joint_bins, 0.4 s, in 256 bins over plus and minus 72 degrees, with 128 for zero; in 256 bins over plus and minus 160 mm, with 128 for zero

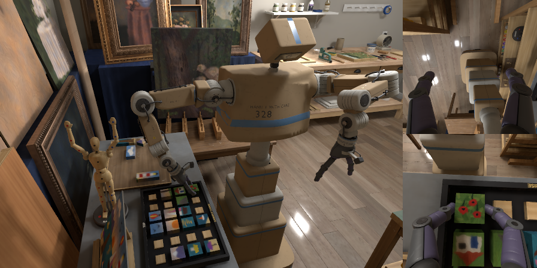R joints -5 93 -72 114 -10 11 95, 75 -380 775, 0 53 -85, 100 0 0, 46, tips 0 -31 146, 0 31 147. L joints 110 7 -101 88 -82 20 -100, 395 104 1023, 0 0 -100, 0 -100 0, 126, tips 0 75 146, 0 -74 147. Torso joints 535. Base. Camera 1009 -596 1648, -83 23 -50, 25 97 2

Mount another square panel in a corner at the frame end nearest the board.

128 130 128 130 128 128 129 101 128 118 130 128 142 131 128 128 128 128 128 128 128 255 128 128 128 128 128 128 128 128 128 128
